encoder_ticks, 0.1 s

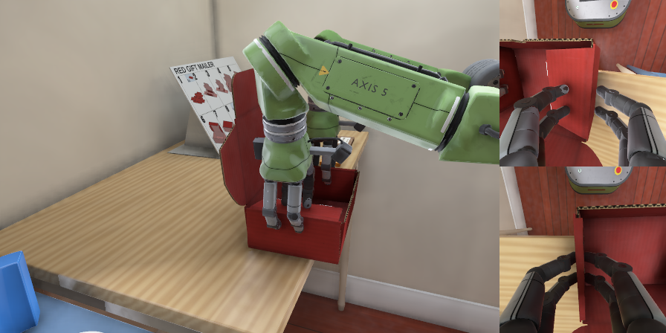R joints -11 -4 69 43 127 139 47, 530 -109 55, 0 0 -100, -2 100 0, 3, tips 19 -12 145, 18 7 146, -18 7 145, -18 -12 147. L joints -3 -9 79 37 65 -133 -31, 530 106 77, 1 -27 -96, -4 96 -27, 41, tips 18 28 146, 18 -29 147, -18 -28 146, -18 28 146. Torso joints 646. Base. Camera 378 621 357, 37 -86 -35, -92 -39 -3
1920,2005,2830,2541,3492,3626,2584,3,19,-12,145,18,7,146,-18,7,145,-18,-12,147,2012,1946,2947,2473,2791,530,1697,41,18,28,146,18,-29,147,-18,-28,146,-18,28,146,646,0,0,2048

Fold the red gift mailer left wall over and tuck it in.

1920,2007,2830,2539,3493,3627,2583,0,19,20,125,18,-35,113,-18,-37,110,-18,35,110,1972,1956,2910,2485,2700,546,1701,40,18,28,146,18,-28,147,-18,-31,147,-18,28,147,646,0,0,2048
